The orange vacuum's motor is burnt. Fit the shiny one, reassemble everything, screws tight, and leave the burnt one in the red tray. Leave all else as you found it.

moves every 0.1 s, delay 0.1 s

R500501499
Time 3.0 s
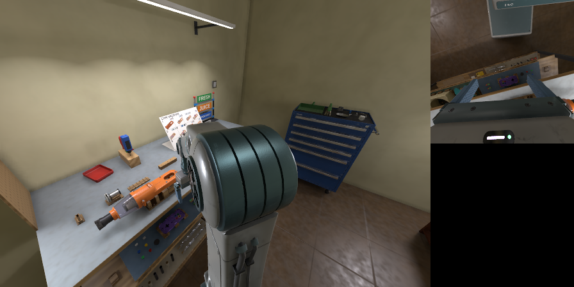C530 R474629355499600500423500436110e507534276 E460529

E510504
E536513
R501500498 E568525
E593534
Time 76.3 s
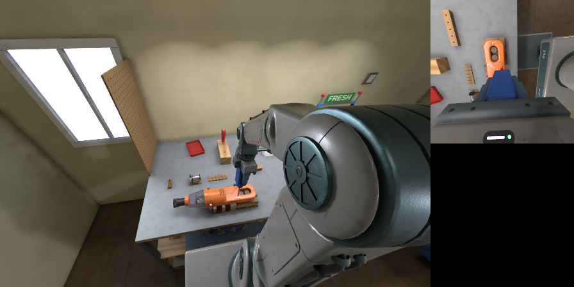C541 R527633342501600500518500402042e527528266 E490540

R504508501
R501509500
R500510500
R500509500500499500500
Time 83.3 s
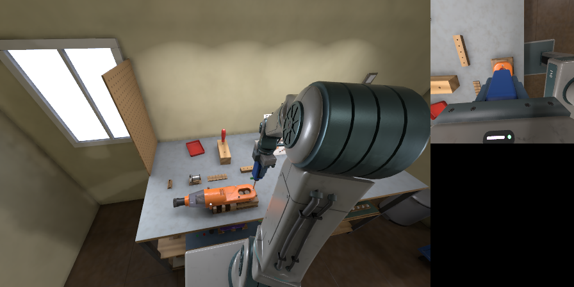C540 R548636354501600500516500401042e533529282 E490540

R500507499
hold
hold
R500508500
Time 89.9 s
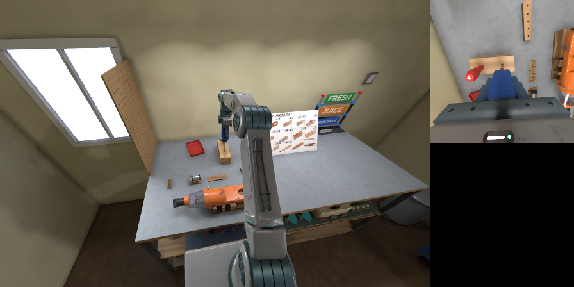C541 R513638426502600500511500401042e525563340 E490540

R501505500
R500505499
R500504500
R500505500
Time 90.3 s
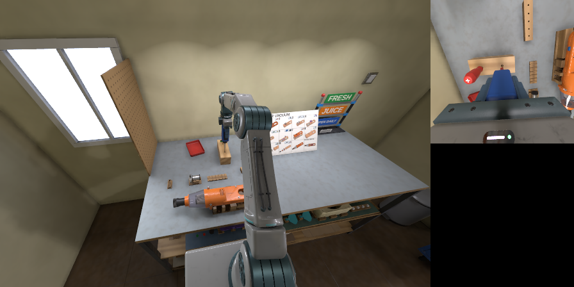C541 R513641426502600500511500401042e525564340 E490540

R500505500
R500505499
R500503499
R500501500
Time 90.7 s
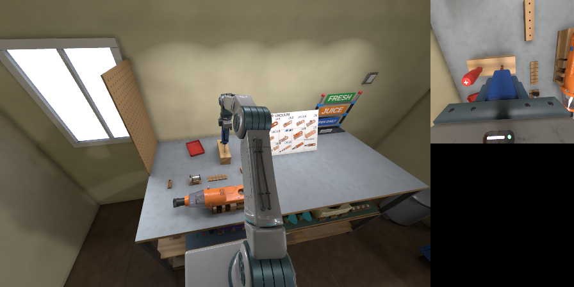C541 R513643426502600500511500401042e525564341 E490540

hold
hold
R500499499
hold
R500501500
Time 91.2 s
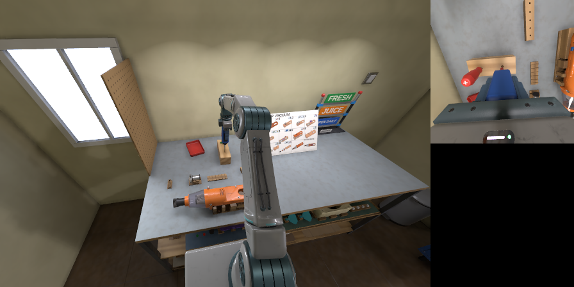C541 R513643426502600500511500401042e525564341 E490540

R500506500
R500513500
R500520500
R500523499
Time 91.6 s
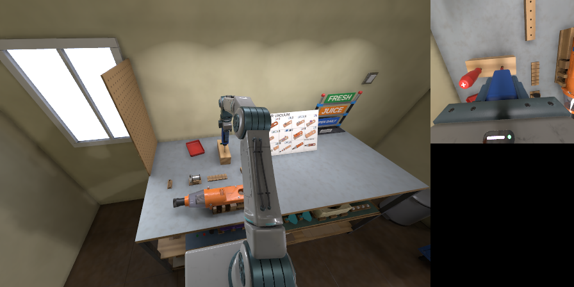C541 R514648426502600500511500401042e525566342 E490540

R500519499
R500511500
R500504500
hold
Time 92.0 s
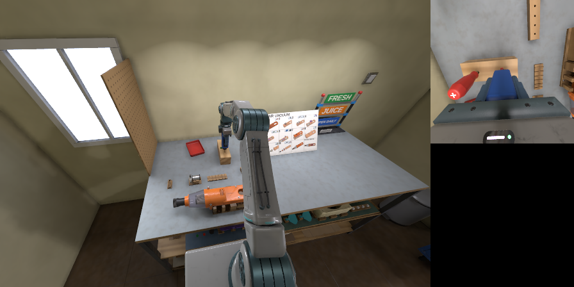C541 R514655426502600500511500401042e525568343 E490540

hold
R500500500500500500526
hold
hold
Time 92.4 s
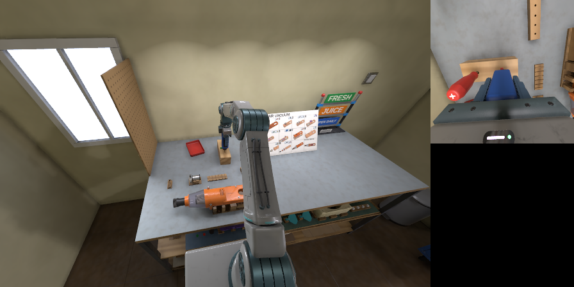C541 R514655427502600500511500401068e525568344 E490540

hold
hold
hold
R492496499500500500503
R483491497500500500509
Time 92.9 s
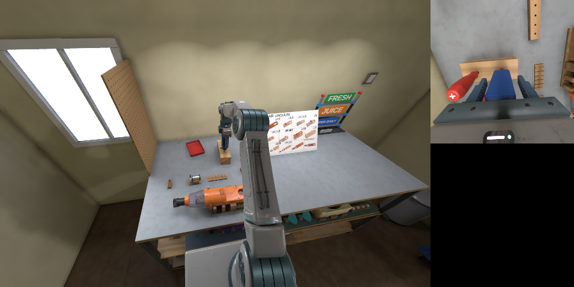C541 R512655426502600500511500401071e525568343 E490540

R472486493
R467485486500500500505
R472491472
R481499458500500501505
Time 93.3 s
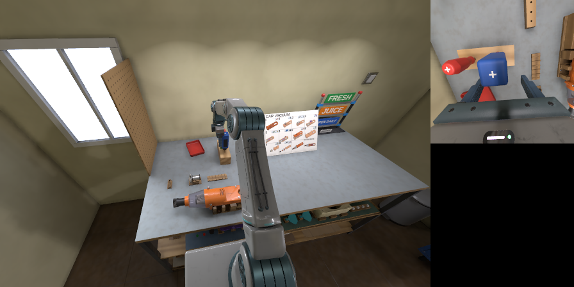C541 R499650417502600500511500401087e520562338 E490540

R487504447500499501500
R488506443500499501505
R488507441499499500500
R489507441499499500505
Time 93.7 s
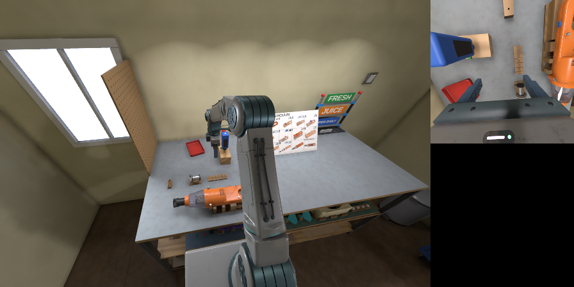C541 R495652396501600501512501401092e519548324 E490540

R489507441
R488507441499499501506
R488508442
R489508442499499500505
